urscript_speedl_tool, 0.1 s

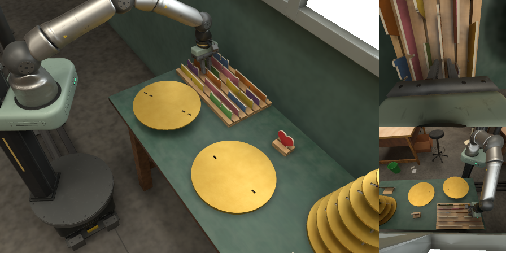R 78 1005 1199, 10 98 -14, -83 0 -55, 20. Base. Camera 1054, 0 76 65, 100 0 0

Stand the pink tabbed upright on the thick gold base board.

speedl(in_tool([-0.001, 0.000, 0.005, 0.00, 0.00, 0.00]), a=5)
rq_move(255)
set_base([0.000, 0.000, 0.00])
